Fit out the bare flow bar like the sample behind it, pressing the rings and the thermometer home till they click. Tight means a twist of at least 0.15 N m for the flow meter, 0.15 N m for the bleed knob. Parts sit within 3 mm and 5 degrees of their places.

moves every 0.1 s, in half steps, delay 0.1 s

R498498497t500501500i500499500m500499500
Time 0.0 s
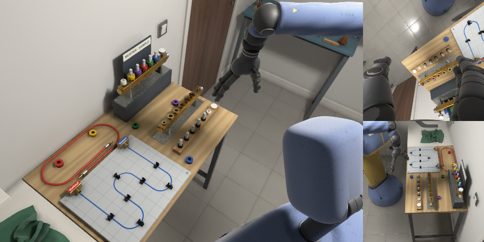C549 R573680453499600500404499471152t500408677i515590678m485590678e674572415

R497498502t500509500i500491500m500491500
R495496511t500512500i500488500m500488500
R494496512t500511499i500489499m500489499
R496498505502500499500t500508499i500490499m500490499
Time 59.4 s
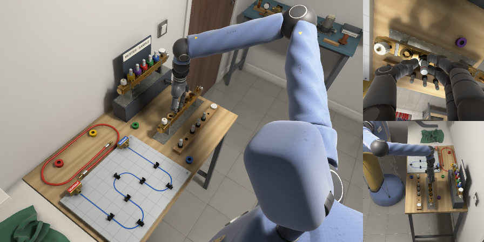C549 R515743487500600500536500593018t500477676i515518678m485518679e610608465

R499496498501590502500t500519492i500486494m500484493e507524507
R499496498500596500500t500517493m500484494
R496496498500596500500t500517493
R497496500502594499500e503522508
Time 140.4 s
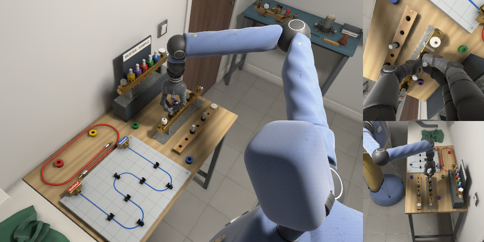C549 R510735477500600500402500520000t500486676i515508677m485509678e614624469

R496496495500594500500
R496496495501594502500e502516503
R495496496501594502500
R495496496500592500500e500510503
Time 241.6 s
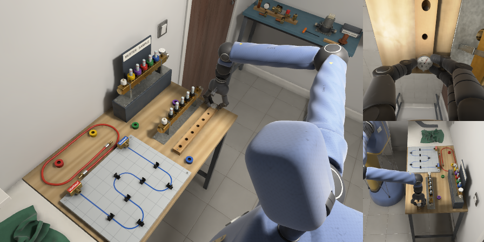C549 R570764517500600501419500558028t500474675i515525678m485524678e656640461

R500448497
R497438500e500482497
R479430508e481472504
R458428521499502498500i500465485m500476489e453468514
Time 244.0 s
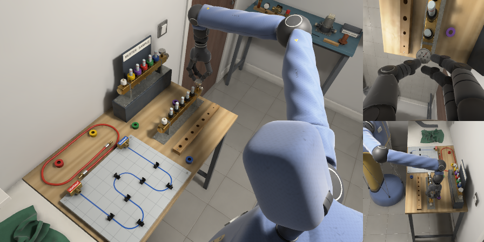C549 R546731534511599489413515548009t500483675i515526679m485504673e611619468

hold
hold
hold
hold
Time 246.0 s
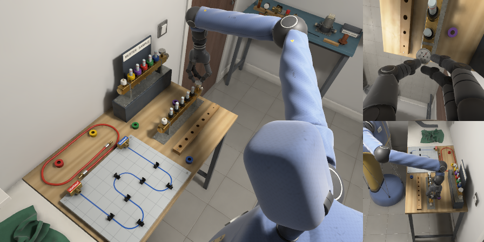C549 R545733534513599489413516547009t500483675i515526679m485504673e609620468

Rt500504498i500494499
Rt500499500i500500499m500501500
Rt500497500i500502499m500502500
Rt500496500i500503499m500504500
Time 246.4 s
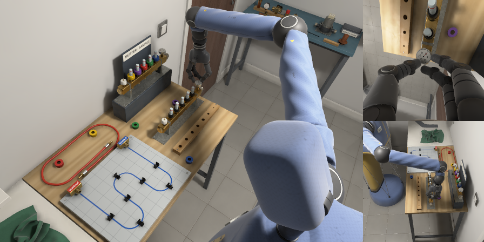C549 R545733535513599489413516547010t500483675i515527680m485504673e609620468

Rt500495500i500504500m500505500
Rt500488501i500510500m500520504
Rt500485501i500509499m500525504
Ri500504499m500522504
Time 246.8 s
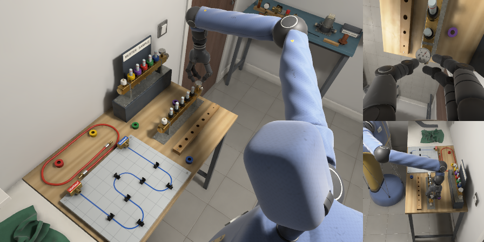C549 R545733535513599489413516547018t500478675i515530679m485508673e609620468

Rm500513502
Rt500497500
Ri500499500m500503501
hold
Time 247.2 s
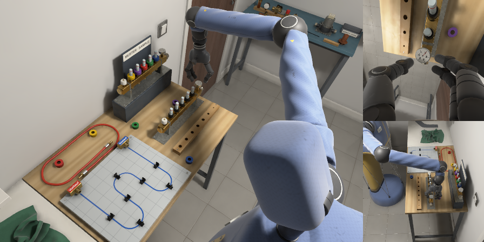C549 R545733535513599489413516547048t500464676i515536678m485534678e609620468

hold
R500498490505500506500m500501500
R500500483512500513500
R502502479513500515500
R502504479511500515500
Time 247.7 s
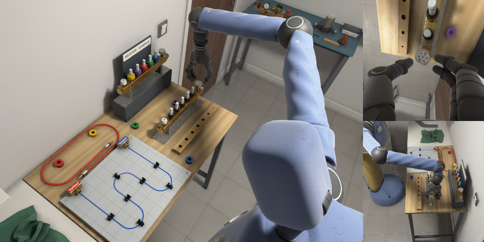C549 R545734533508599493412511547049t500463676i515535678m485535678e617620468

R497504485508500511500
R496504491506502508500
R498502494
R499500496501500502500
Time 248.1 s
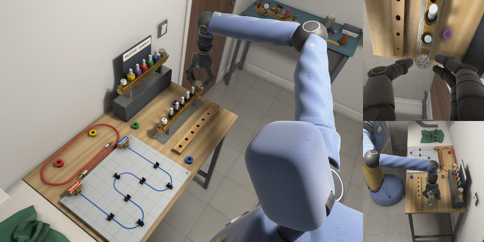C549 R545735531500600500412500548049t500463676i515535678m485535678e628623467

hold
hold
hold
hold
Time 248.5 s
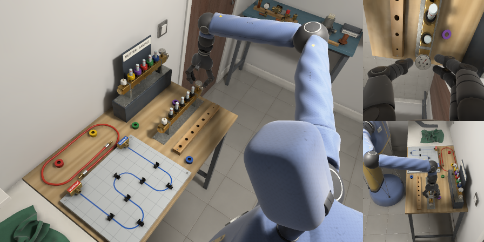C549 R545736531500600500412500548049t500463676i515535678m485535678e629623466

R500496497t500504500i500495500m500495500
R500496497500502500500
Rt500505500i500495500m500495500
R500496497500498500500t500504500i500495500m500495500
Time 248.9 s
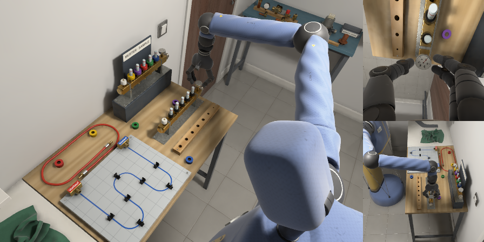C549 R545736531500600500413500549042t500467676i515531678m485531678e630623466

Rt500504500i500495500m500495500
R500496497500498500500t500504500i500495500m500495500
R500496497500498500500t500504500i500495500m500495500
R499496496500496500500t500499500i500499500m500495500
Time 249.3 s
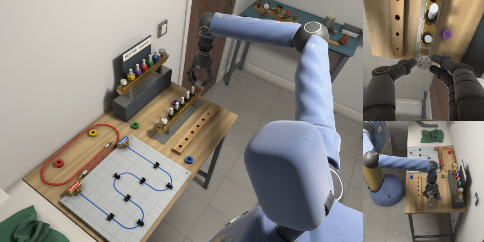C549 R545736531499600500412500547033t500471676i515527678m485526678e629623466

Ri500500499m500495500
Rt500508498i500493498m500495499
R500496497t500525491i500482494m500486494
Rt500531487i500477492m500480492e490500503
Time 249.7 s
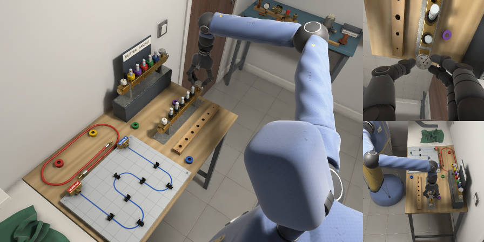C549 R545736531499600500411500546030t500471676i515526678m485523678e629623466

Rt500529488i500477492m500480492
Ri500476492m500479492
Rt500528488i500475491
R502498499495500504500t500529488m500478491
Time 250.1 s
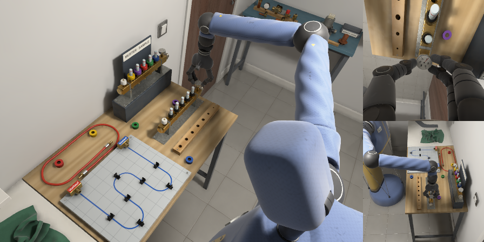C549 R545736531500600500411500546028t500474676i515526678m485522678e629622466

R506498501491498509500
R506502501493498507500t500530487i500474490m500477491
R502506499t500531486i500473489m500476490
R499510496t500534484i500470488m500473489
